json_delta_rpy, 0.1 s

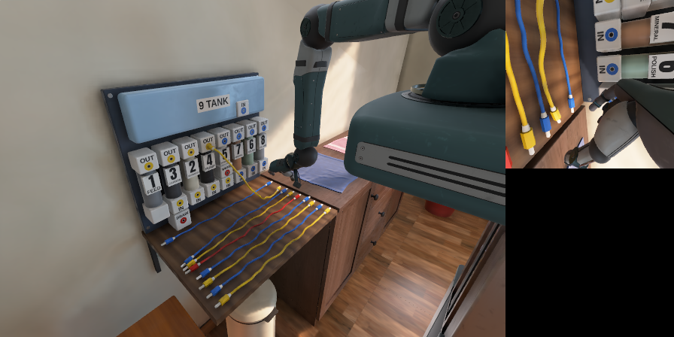R 548 -211 76, 22 -60 -77, 95 30 5, 50, tips 15 2 124, 15 90 125, 7 44 74. Camera 13 476 550, 64 -62 -45, -70 -71 -2

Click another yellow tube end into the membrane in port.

{"arm": {"position": {"x": -0.2, "y": -2.8, "z": -3.8}, "rotation": {"roll": -1.7, "pitch": 0.4, "yaw": 1.2}}}
